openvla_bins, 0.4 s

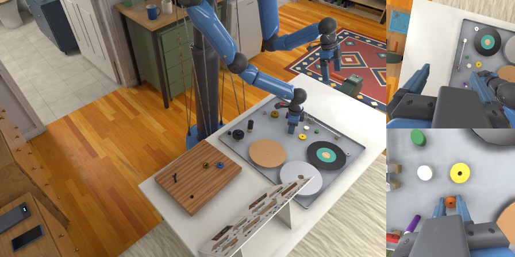R 510 4 1442, 11 69 72, -34 70 -62, 27. L 655 -262 1314, 32 82 47, -74 52 -42, 94. Base. Camera 1109, -6 -68 -73

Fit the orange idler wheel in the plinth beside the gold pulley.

127 123 122 128 128 128 0 128 128 128 128 128 128 255 128 128 128
